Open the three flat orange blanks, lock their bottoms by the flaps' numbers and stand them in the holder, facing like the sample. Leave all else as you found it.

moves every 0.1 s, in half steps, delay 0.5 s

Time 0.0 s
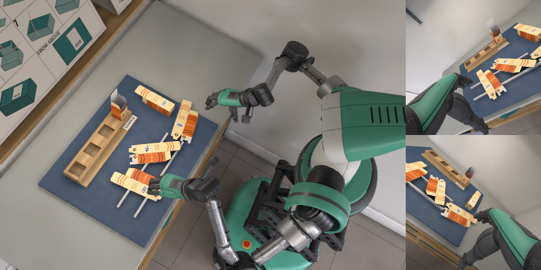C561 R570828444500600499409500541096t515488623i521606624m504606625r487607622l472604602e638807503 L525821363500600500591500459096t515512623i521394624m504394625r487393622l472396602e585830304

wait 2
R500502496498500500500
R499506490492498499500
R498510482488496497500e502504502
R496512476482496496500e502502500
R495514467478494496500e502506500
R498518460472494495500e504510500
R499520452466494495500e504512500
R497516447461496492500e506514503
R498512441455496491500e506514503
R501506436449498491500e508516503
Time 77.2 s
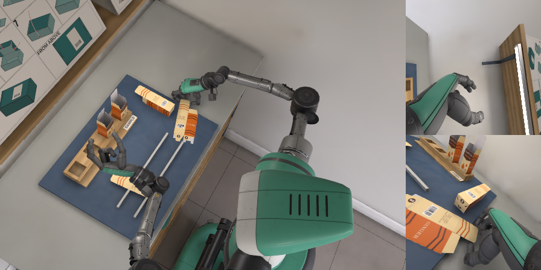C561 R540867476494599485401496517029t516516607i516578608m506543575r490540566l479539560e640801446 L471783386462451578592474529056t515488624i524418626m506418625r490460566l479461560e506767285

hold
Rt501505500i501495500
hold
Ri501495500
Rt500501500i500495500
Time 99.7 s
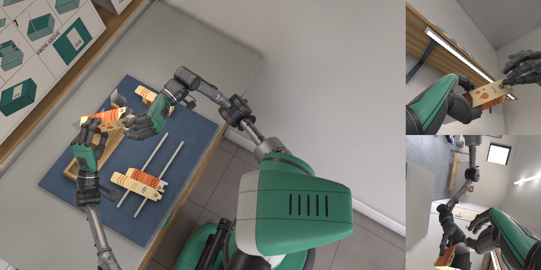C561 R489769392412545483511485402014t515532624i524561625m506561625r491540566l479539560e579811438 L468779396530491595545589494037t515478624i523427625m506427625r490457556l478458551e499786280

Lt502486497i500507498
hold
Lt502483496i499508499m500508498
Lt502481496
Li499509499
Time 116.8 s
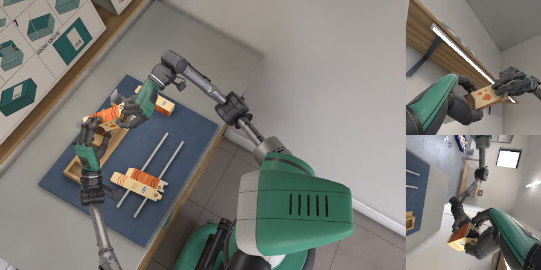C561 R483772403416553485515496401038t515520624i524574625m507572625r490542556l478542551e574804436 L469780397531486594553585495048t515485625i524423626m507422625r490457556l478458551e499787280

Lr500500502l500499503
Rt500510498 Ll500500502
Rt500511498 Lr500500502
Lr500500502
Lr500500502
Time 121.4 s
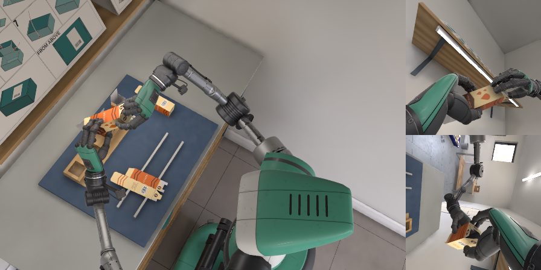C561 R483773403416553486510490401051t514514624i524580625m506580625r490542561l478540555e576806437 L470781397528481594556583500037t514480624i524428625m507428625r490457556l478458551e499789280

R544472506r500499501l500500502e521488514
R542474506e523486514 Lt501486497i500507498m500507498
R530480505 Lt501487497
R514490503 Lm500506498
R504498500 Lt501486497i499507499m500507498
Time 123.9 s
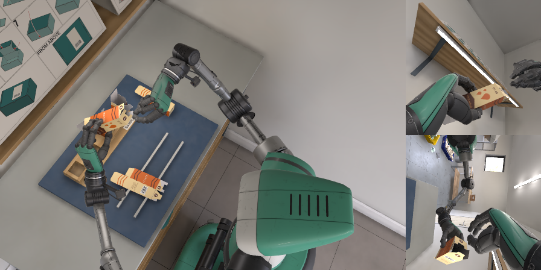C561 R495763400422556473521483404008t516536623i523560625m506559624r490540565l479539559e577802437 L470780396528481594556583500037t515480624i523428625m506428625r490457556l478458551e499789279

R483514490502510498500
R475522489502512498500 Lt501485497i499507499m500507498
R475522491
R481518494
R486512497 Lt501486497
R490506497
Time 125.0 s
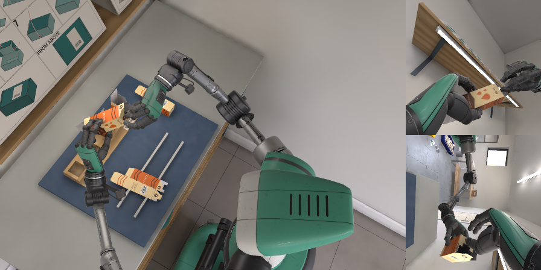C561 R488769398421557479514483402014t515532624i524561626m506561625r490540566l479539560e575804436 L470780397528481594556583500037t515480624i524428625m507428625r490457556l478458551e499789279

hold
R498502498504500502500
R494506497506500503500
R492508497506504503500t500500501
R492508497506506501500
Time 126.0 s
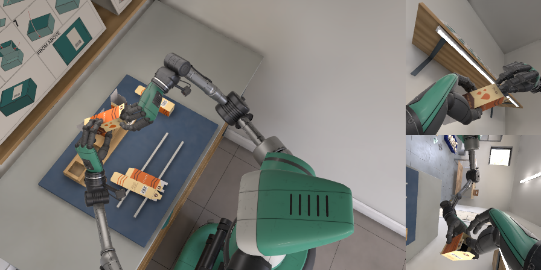C561 R486771398419557483512488401014t515532625i524561626m506561625r490540566l479539560e575804436 L470780396528481594556583500037t514480624i524428625m507428625r490457556l478458551e499789279

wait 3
R510494503t499500500
R518488504
R520480502
R516474498504504500500
R508472497
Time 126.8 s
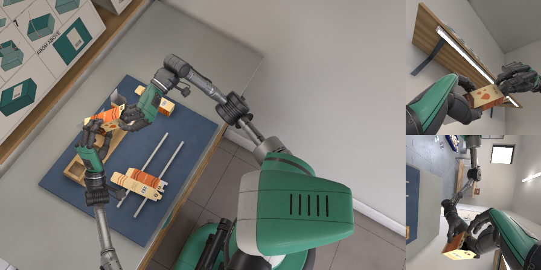C561 R486771397419557484512488401014t516532624i524561626m506561625r490540566l479539560e575804436 L470780396528481594556583500037t514480624i524428625m507428625r490457556l478458551e499789279

R502474498
R498484500
hold
hold
hold
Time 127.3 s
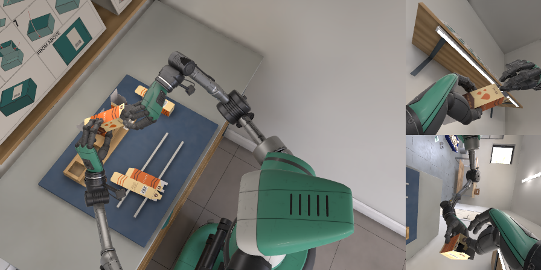C561 R489767398419557485511489401014t515532624i524561626m506561625r490540566l479539560e576802437 L470780397528481594556583500037t514480624i524428625m507428625r490457556l478458551e499789280

hold
R491484509500498500500
R482472518498496502500
R476482520
R478502516
R493516509
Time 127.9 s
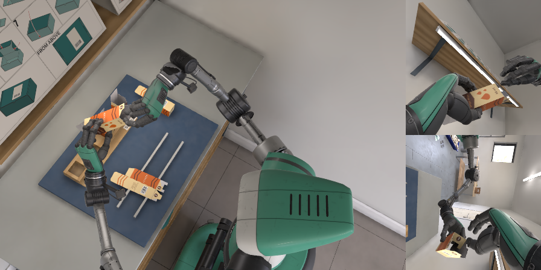C561 R489764398419557486510490401014t515532624i524561626m506561625r490540566l479539560e575800436 L470780397528481594556583500037t514480624i524428625m507428625r490457556l478458551e499789280

R510520503
R514522499500500500500e517516514
R510520499 Lt503486497
R502518496
R500516496t501500500
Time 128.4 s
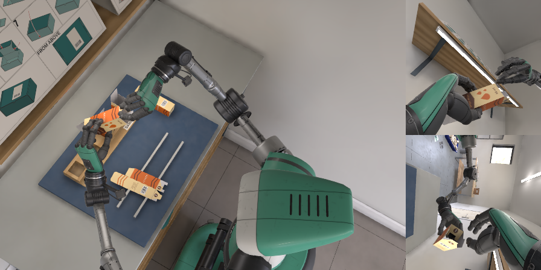C561 R484761402419556484512489401014t515532624i524561626m506561625r490540566l479539560e572797434 L470780396528481594556583500037t514480624i524428625m507428625r490457556l478458551e499789279

R513510495 Lt502485497i499508498
R531502493
R537510488 Lt501484497
R536522486 Lt501483497i499509498
R533530493 Lt501482497m499507498
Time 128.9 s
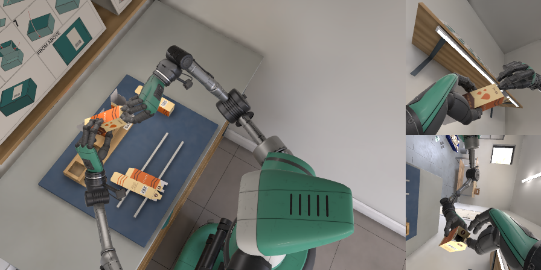C561 R486766401419556484512489401014t514532624i524561626m506561625r490540566l479539560e575801436 L470780397528481594556583500037t515480624i524428625m507428625r490457556l478458551e499789279

R528532505
R509528513 Lt501483497
R490518515
R481500508 Lt501485497i500508499m500506498
R482486502 Lt501486497i500507499
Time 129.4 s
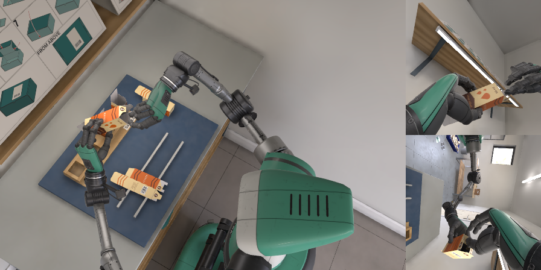C561 R494770399419556484512489401014t515532624i524561626m506561625r490540566l479539560e581807440 L470780396528481594556583500037t515480624i523428625m507428625r490457556l478458551e499789279

R482480498
R484484498 Lt501487498
R484490498 Lm500505499
R486494499
R500484498
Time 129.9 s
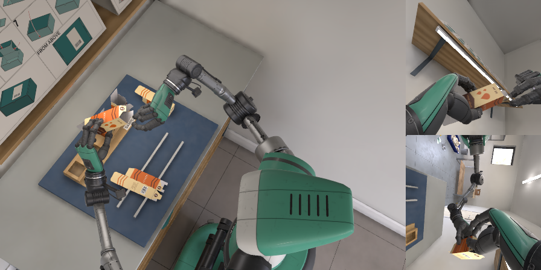C561 R494775402419556484512489401014t515532624i524561626m506561625r490540566l479539560e583809440 L470780397528481594556583500037t515480625i524428625m506428625r490457556l478458551e499789279

R516470498500498500500
R529456495492488501500
R533456493484478500500e492486497 Lt501488498i499506499
R521472496488482501500
R506490501
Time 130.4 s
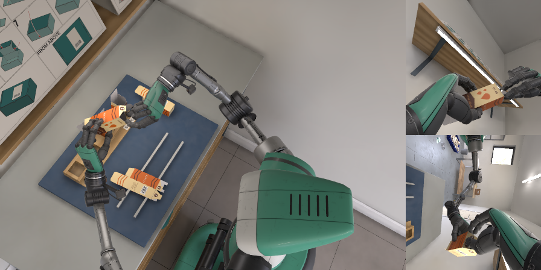C561 R490772401419556484512489401014t516532624i524561626m506561625r490540566l479539560e578806438 L470780396528481594556583500038t515480625i524428625m506428625r490457556l478458551e499789279

R500498500498498500500
hold
hold
hold
hold
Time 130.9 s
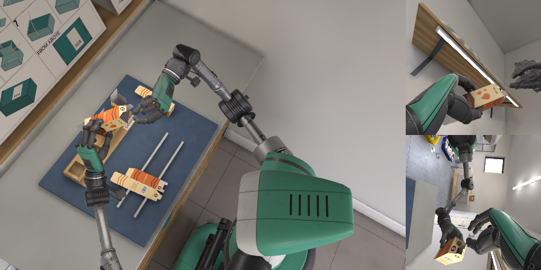C561 R495763400421554471523482404014t515532624i524561626m506561625r490540566l479539560e577803438 L470780396528481594556583500038t515480625i524428625m506428625r490457556l478458551e499789279

R493508533518528498500
R484516561535554495500
R479520544538558498500
R473522507534548499500
R469522485528540499500
R470518481520532498500
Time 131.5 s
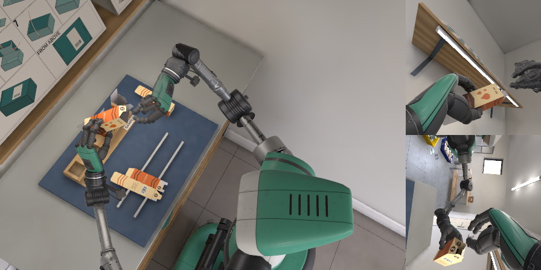C561 R495763400421555472522482404014t515532624i524561626m506561625r490540566l479539560e578802439 L470780396528481594556583500038t515480625i524427625m506428625r490457556l478458551e499789279

R481512486514520499500
R493506491508510501500
R499500494504504500500
R501500490
R501498488m500500501
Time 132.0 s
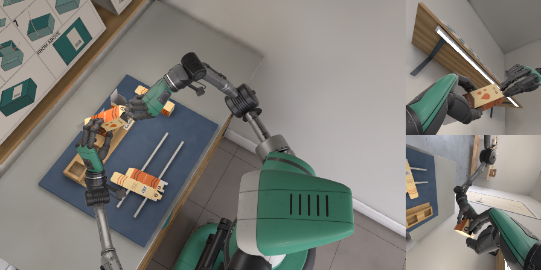C561 R488769408422558525478512403014t515532624i524561625m506561625r490540566l479539560e581796440 L470780396528481594556583500038t515480625i524428625m506428625r490457556l478458551e499789279

R501498486
R501498486496496500500m501501501
R503498488492488501500
R507496493482474500500
R509494495472462501500
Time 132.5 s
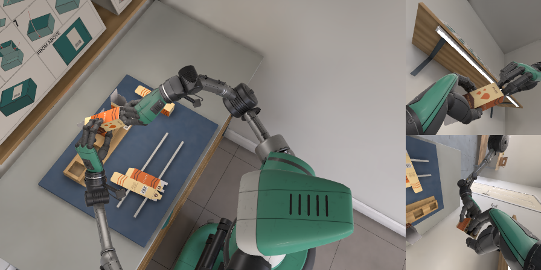C561 R487770406424556533471517406014t515532624i524561625m506561625r490540566l479539560e580795439 L470780397528481594556583500038t515480625i524427625m506427625r490457556l478458551e499789279

R507494495468456503500
R503496494470458503500m499500500
R499500492476466502500
R495502493482474500500e487510491
R492504495490486499500
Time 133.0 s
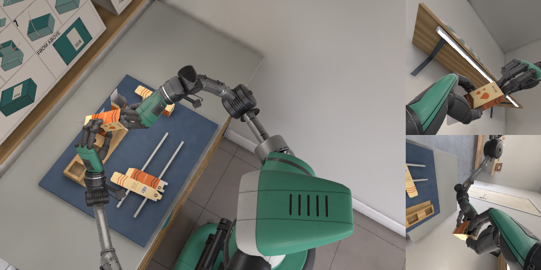C561 R488770402421559518484508402015t515532624i524561625m507561626r490540566l479539560e579799439 L470780396528481594556583500038t515480625i524428625m506427626r490457556l478458551e499789279

R492504497
hold
R502498500500500500500t499501500
R514490501498496502500
R528478503496492502500
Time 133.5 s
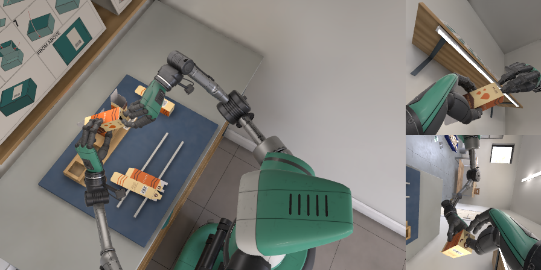C561 R488769399420557481513486402015t515532624i524561625m506562626r490540566l479539560e576804437 L470780396528481594556583500038t515480625i524427625m506427625r490457556l478458551e499789279

R542464502492490499500
R546454501490488499500
R532466499
R512486499498496500500
hold
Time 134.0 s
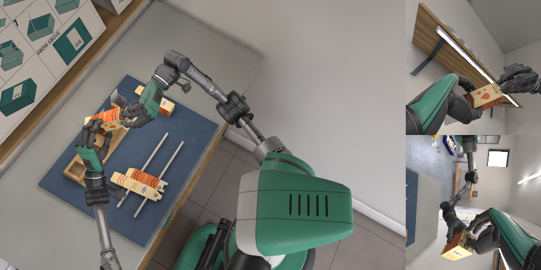C561 R488769399421556478516484403014t515533624i524561625m506562626r490540566l479539560e575804437 L470780396528481594556583500038t515480625i524427625m506428625r490457556l478458551e499789279

hold
hold
hold
R490514499514518501500
R478528500526532501500
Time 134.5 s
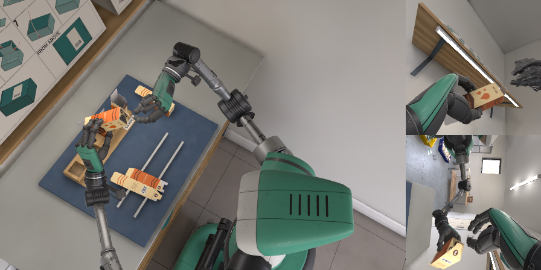C561 R496761399423555469524479405014t515533624i524561625m506562626r490540566l479539560e576802437 L470780396528481594556583500038t515480625i524427625m506428625r490457556l478458551e499789279

R474530497524532500500
R475524493516524500500
R477518490510514501500
R483512488502504500500
R489508491494490501500
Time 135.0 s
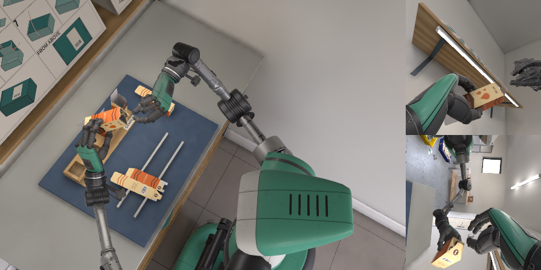C561 R495763399421556474519482404014t515533624i524561625m506562626r490540566l479539560e577802438 L470780397528481594556583500038t515480625i524427625m506428625r490457556l478458551e499789279

R490506495488482501500
R490506497490486501500
R490506497t500499500
hold
R502500500
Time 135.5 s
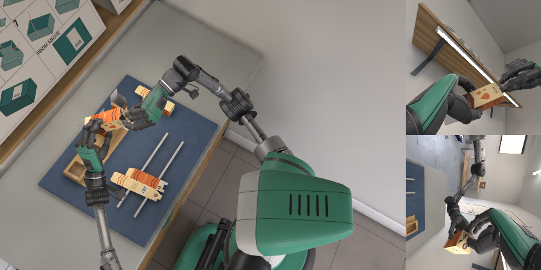C561 R488769398419558495502495400014t515533624i524561625m506562626r490540566l479539560e577802438 L470780396528481594556583500038t515480625i524427625m506428625r490457556l478458551e499789279

R516490502498498500500
R532476503496494500500
R544460500492488501500
R547454497492486501500e509484507
R532468497494490499500e506486505
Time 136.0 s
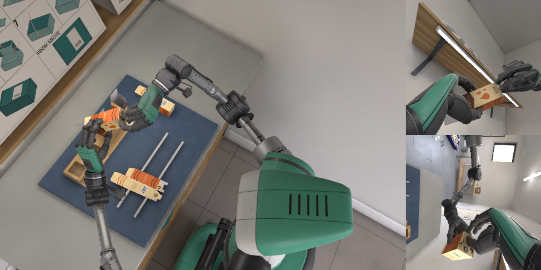C561 R486770397419557486510490401014t514532624i524561625m506562626r490540566l479539560e576804437 L470780396528481594556583500038t515480625i524427625m506428625r490457556l478458551e499789279

R512486497
R500498498
hold
hold
hold
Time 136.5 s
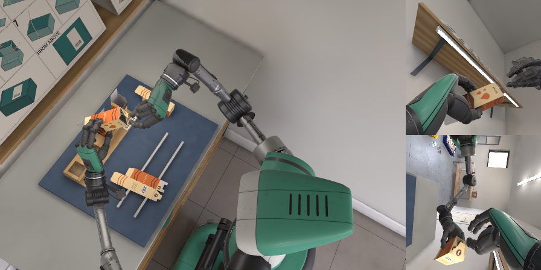C561 R494763397420556477517485403014t514532624i524561625m506562626r490540566l479539560e577802438 L470780397528481594556583500038t515480625i524427625m506428625r490457556l478458551e499789279

R491512511508512501500
R478524518514522499500
R473530513516524500500
R474526501514520499500
R479518492510512501500
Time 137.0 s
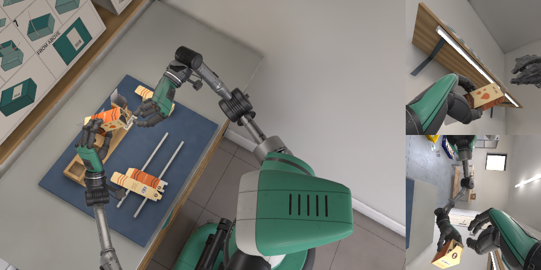C561 R496762397421556476519484403014t514532624i524561625m506562626r490540566l479539560e577801438 L470780396528481594556583500038t515480625i524427625m506428625r490457556l478458551e499789279

R483512486
R487508489494492501500
R488508495488484501500
R490508499490486501500
R490506499496494500500
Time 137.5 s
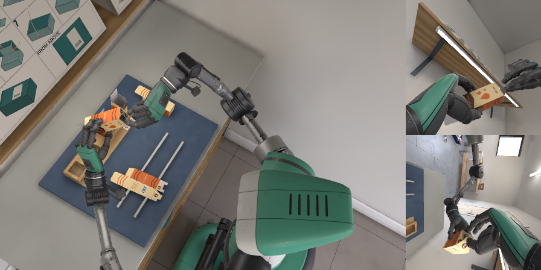C561 R490768400419558495502495400014t514532624i524561625m506562626r490540566l479539560e579801439 L470780397528481594556583500038t515480625i524427625m506428625r490457556l478458551e499789279

R494504497
R498500498
hold
Rt501500500
R500500500
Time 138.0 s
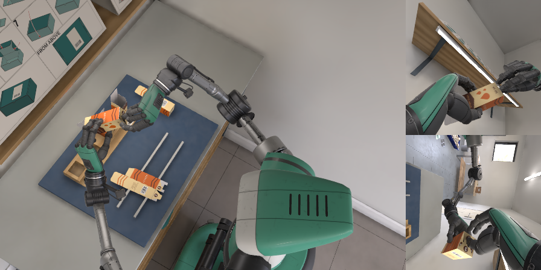C561 R486770398419557486510490401014t514532624i524561625m506562626r490540566l479539560e576803437 L470781397528481594556583500038t515480625i524427625m506428625r490457556l478458551e499789279

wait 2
R508494501498498500500
R516490502498496500500
R524484502496496500500
R530478503496496500500
R534470499496494502500
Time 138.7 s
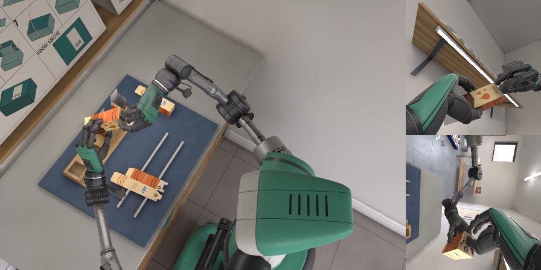C561 R486771397419557486510490401014t515532624i524561625m506562626r490540566l479539560e576803437 L470780396528481594556583500038t515480625i524427625m506428625r490457556l478458551e499789279

R535466495494490501500
R522476496
hold
hold
hold
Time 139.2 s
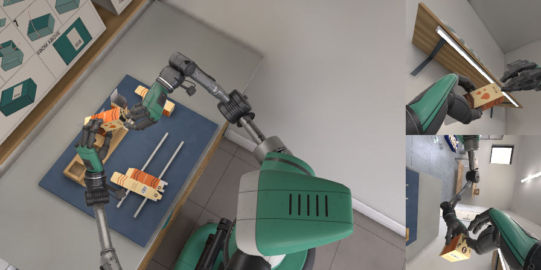C561 R491767398420557482513487402014t515532624i524561625m506562626r490540566l479539560e577803438 L470780396528481594556583500038t515480625i524427625m506428625r490457556l478458551e499789279

hold
hold
R473492527504506498500
R444484555508510499500
R434488558e476454481
